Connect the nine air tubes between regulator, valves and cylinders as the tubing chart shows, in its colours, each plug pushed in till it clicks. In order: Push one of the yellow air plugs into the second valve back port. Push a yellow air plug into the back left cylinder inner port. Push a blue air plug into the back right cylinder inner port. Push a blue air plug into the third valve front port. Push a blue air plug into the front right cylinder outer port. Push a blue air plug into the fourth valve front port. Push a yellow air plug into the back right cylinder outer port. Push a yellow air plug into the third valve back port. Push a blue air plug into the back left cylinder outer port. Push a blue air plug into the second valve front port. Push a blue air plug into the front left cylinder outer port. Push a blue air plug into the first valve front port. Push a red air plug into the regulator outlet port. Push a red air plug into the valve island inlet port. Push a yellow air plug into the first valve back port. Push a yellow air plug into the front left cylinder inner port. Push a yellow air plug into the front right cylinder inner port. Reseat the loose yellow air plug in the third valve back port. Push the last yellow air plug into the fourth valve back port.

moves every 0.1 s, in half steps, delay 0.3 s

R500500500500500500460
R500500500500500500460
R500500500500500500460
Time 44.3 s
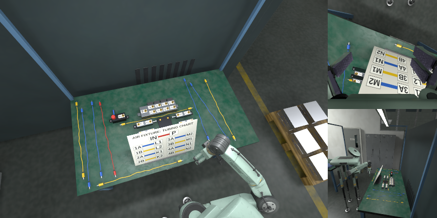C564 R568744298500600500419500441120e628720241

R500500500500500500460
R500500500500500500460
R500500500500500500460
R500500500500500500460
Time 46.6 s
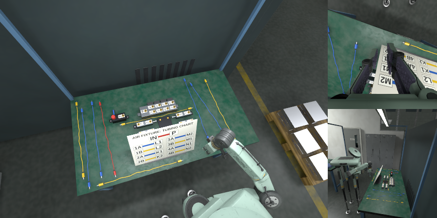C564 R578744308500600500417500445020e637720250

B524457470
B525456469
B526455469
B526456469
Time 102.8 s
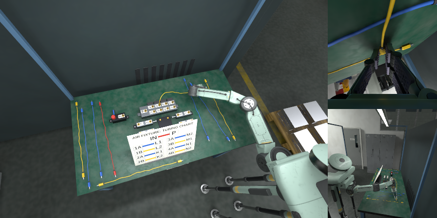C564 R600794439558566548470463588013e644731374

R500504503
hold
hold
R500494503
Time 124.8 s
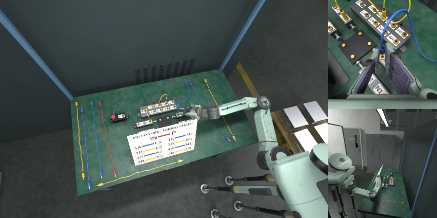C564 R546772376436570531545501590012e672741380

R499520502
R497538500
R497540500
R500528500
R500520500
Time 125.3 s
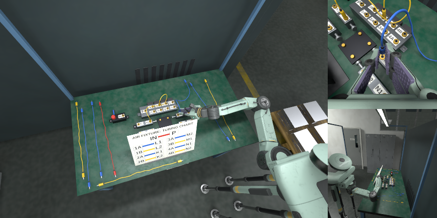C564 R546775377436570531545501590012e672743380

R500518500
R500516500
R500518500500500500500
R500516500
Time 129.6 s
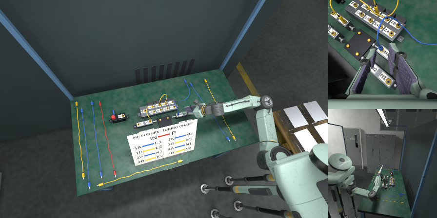C564 R552764376444578527561517578027e672736379

R505464534470526503500
R507468535472528505500
R508470539472528505500
R509470542472528508500e501492498
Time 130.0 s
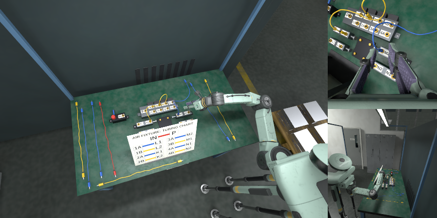C564 R554756382448583519574532559027e670735379

R507472543474528509500
R510474546477530509500
R512478547477530509500
R512480550477532509500
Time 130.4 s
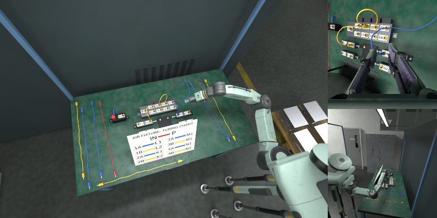C564 R555749391448584512582546534027e670734379

R509482553478534510500
R511484555481534510500
R511488555482534508500e506496500
R511492555482536508500e503492500
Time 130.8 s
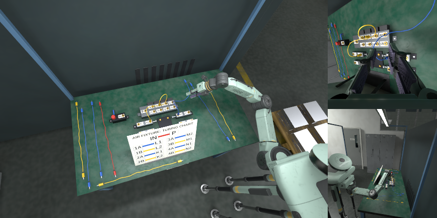C564 R557744401445583510583555506027e670735379

R509494553483536507500e504496498
R509498553485536505500e498494499
R508500552485536505500e496494499
R508504552483538504500e490494499
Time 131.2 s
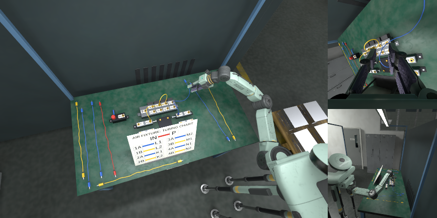C564 R560742412443581513578559478027e671734379

R508508549483538504500e490496499
R506512548485538502500e491494498
R506514548485536502500
R504514544483536504500
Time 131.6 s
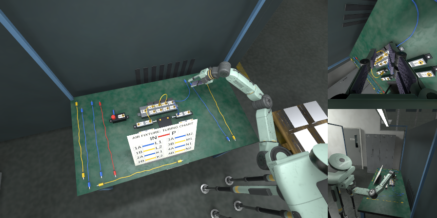C564 R561742423444581518567557452027e669733379

R506518542482536503500
R503520540482536503500
R501520538482536503500
R501522535482536506500
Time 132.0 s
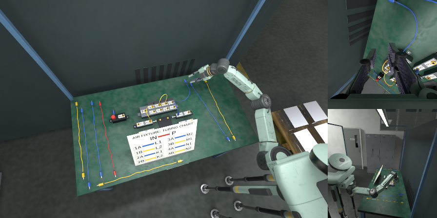C564 R563745432447582522550551429027e666732378

R502522534482536506500
R504524532482536506500
R502526528481536507500
R502528528482534508500e490506499
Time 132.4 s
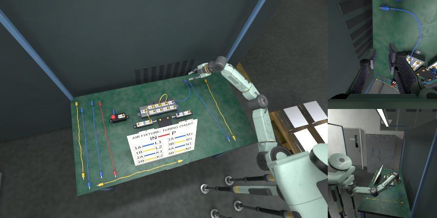C564 R563750440451584524528541413027e661733378

R500528527484534510500e494506500
R500526524482534511500
R500526521482536511500
R502528523484536512500
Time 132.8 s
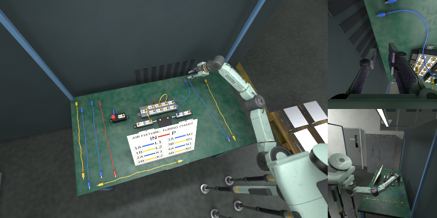C564 R564755447453585524503529404027e658735378

R501528520484534512500
R503528518484534515500
R501528517486534517500
R501528514486534517500
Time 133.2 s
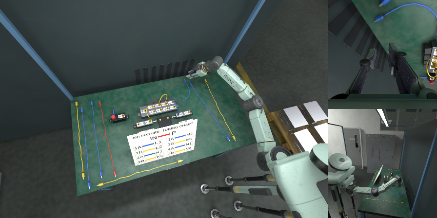C564 R563760450452584525479517404027e657737378

R501528514486534517500e519522503
R502528513487534518500e522520506
R501528511490534518500e524520505
R499526510491532519500
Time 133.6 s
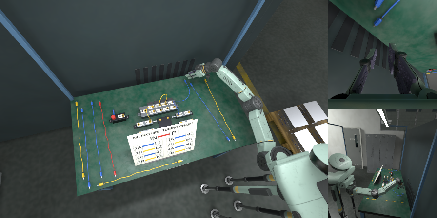C564 R564767454449581529452501412027e661743380

R501530508491534519500
R502530507491534519500
R502528507493534520500
R500526506494534522500
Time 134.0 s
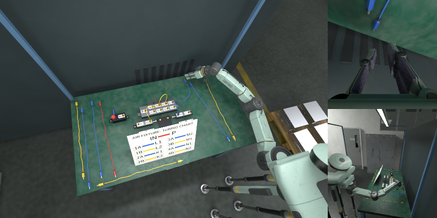C564 R564773457446577536433487427027e666749380

R500528506496534520500
R499528504497534519500e521524497
R500522503497528516500e514514499
R499516502499520513500
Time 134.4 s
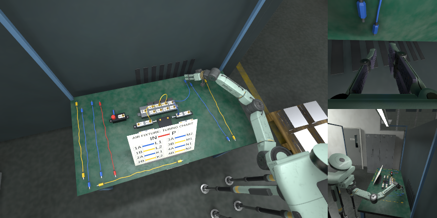C564 R564778458446571546420473446027e671755380

R500508500499510507500
hold
hold
hold
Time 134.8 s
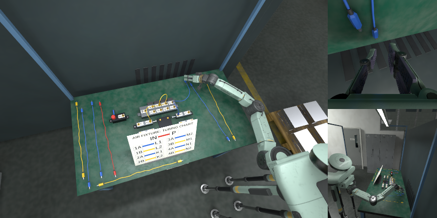C564 R564783459447565554415464462027e673758380

hold
R501526498
R503550497499500502500
R501554498
R500536500
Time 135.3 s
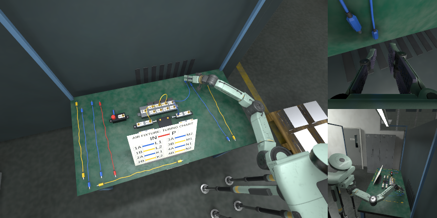C564 R564783459447566554415463462027e673759380

R498524499
R501518498
R500510500
hold
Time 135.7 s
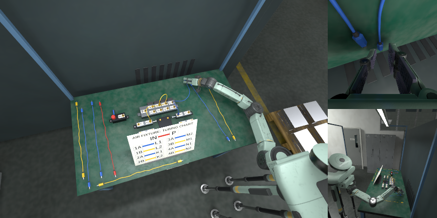C564 R564792458447566554415463462027e674764379

hold
R498510499497500500473
hold
hold
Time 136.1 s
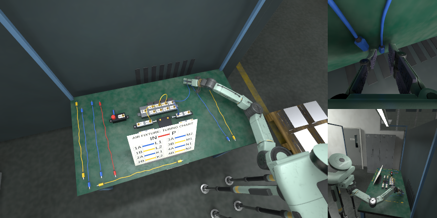C564 R565793458447565554415463462026e674765379

hold
hold
hold
hold
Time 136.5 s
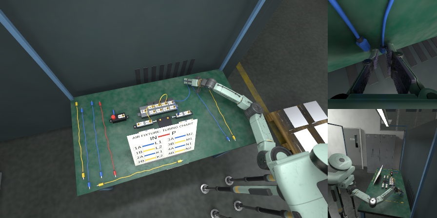C564 R565794458447565554415463462013e674765379

hold
hold
hold
R498494499
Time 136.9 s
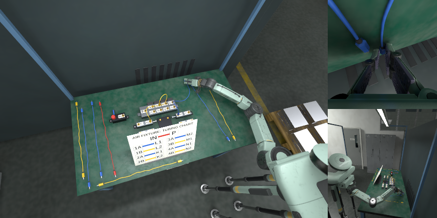C564 R565794458447565554415462462012e674765379

R498480499e496482505
R497460500e500472503
R498444499498500499500e497466503
R501434490487508499500e485456505
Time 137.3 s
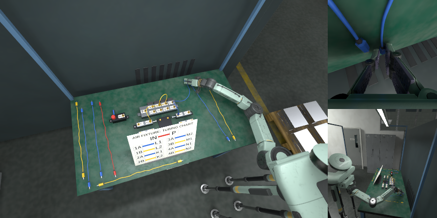C564 R565793458447566554415462463012e674764379

R500434479474518499500e472446505
R492434467467522498500
R481438457466522500500
R474442451467522501500
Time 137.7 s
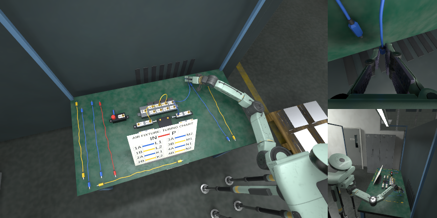C564 R565782457449569552414460468012e672755380

R471444445466522502500
R469448444466522502500
R468446443466522505500
R465450440468522506500e455462488
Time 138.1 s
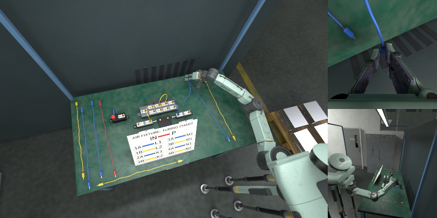C564 R561769448456580541411455492012e662745380

R464452437466522505500e452462485
R463456436466520505500e449464485
R460458433466520505500
R460464433466522505500
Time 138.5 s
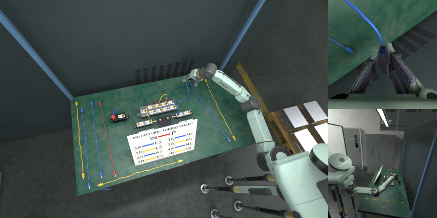C564 R554758436459587528414453517012e651738377

R460468433466522505500
R459474435466522505500
R457480434466522505500
R459488435468520504500
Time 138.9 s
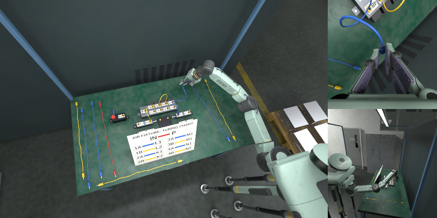C564 R547751423458590515419456538012e644733375

R460496436466520505500
R461508442468522506500
R462520443467522508500e492524503
R467532450467522508500
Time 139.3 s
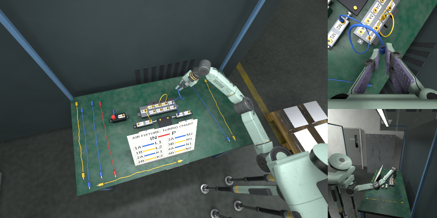C564 R537746408456590498429467562012e634732371

R473544458468522509500
R478556470468522509500
R484564478467522511500
R489564485468522512500
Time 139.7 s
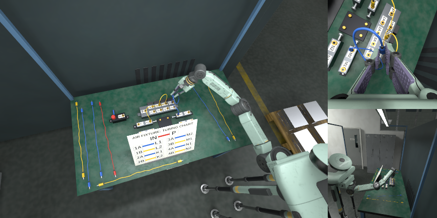C564 R530750398451586486440479578012e633737371

R494564492471522512500
R497554497478518510500
R500540500482514508500e527546505
R500522500490508505500
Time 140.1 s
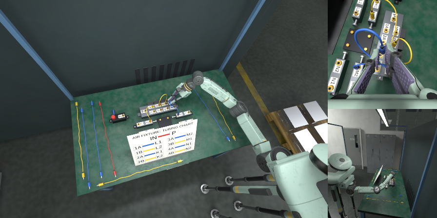C564 R526764392441577475457496590012e639756375

R500508500
hold
hold
hold
